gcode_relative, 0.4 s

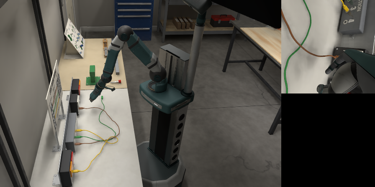R 358 -340 89, -22 -58 -78, 92 14 -36, 19, tips 16 23 124, 15 71 125, 6 44 74. Base. Camera 1075 1021 1256, -52 -61 -59, -78 63 4

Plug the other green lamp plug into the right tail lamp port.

G91 G1 X-35.4 Y-22.7 Z-14.9 A1.6 B-7.4 C-15.0 S19.3
